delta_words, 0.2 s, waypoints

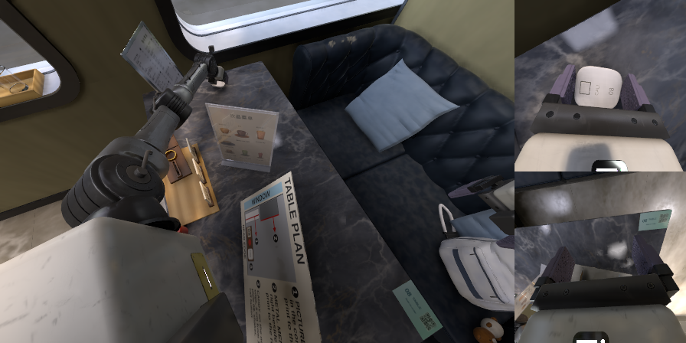R 439 333 61, 21 97 10, 45 0 -89, 94. L -203 629 828, 13 82 55, 97 0 -23, 72. Base. Camera 1414, 0 91 41, 100 0 0

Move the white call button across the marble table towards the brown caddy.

R right 0 L left 8 up 14 near 23 ccw 3 close 8 B500500500
